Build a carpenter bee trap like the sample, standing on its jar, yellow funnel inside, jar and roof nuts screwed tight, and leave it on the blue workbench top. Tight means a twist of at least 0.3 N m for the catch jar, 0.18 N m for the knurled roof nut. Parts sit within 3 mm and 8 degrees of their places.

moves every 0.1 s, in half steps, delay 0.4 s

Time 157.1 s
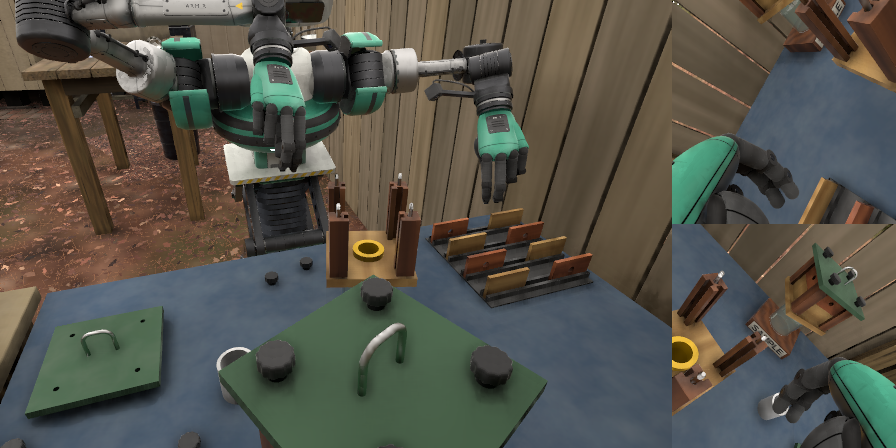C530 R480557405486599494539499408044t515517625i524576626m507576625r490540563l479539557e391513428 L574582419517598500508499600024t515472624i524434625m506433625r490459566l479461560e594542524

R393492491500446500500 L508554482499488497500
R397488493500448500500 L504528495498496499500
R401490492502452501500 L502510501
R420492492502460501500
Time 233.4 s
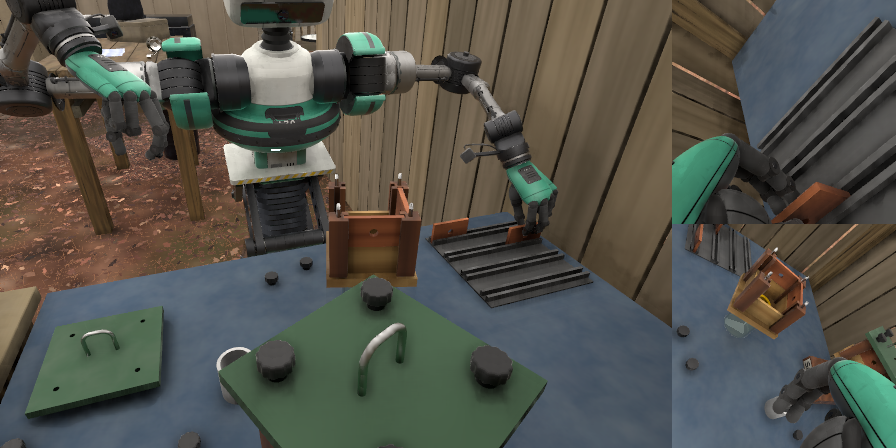C530 R428553401497599486597500475044t515517625i523576626m507576625r490540566l478539560e348544458 L607614447520598507467500594006t515464625i524443626m506442626r490460566l479461559e588552551

L500486500t501484495i498508497m500506497
L500462500r500500497l501500497
L498440499r500500497l501499498
L492426497500504500500t501486495r500500497l501499498
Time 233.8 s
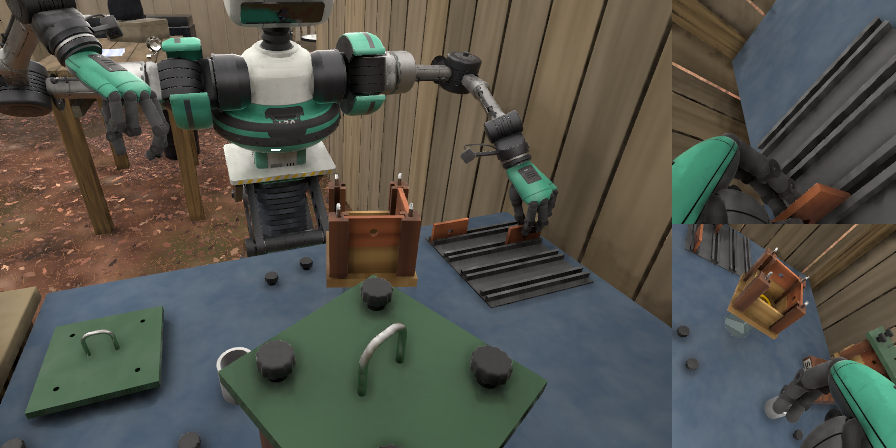C530 R428553401497599486597500475044t515517625i523576626m507576625r490540566l478539560e348544458 L607614447520598507467500594004t515463625i524444626m506443625r490460566l479461559e588552551

L485414493500508500500t502486495r500500497l500500498
L480406489500510500500e504500489
L479400489502512501500r500499497l500500498e508500482
L477398488502512501500
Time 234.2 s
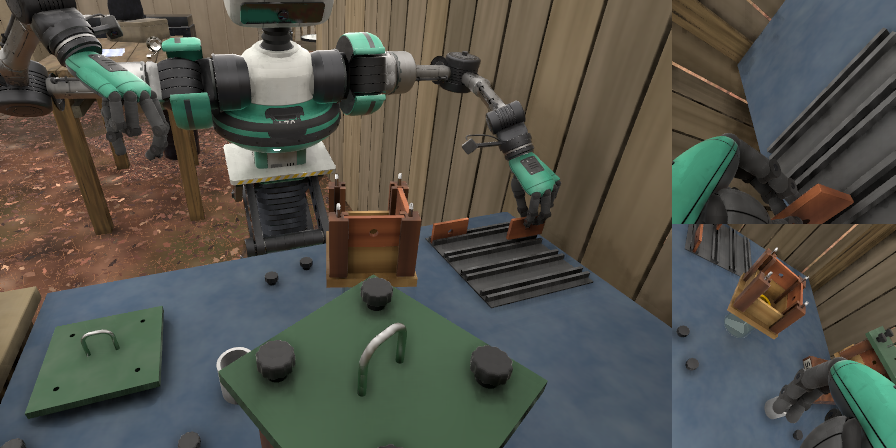C530 R428553401497599486597500475044t515517625i523576626m507576625r490540566l478539560e348544458 L607607447520598507467500594003t515462625i524444626m507443625r490460562l479460556e587552551

L478396490500512500500
L478398490500512500500r499499499l500499499
L475400487500512500500
L466402482502512501500
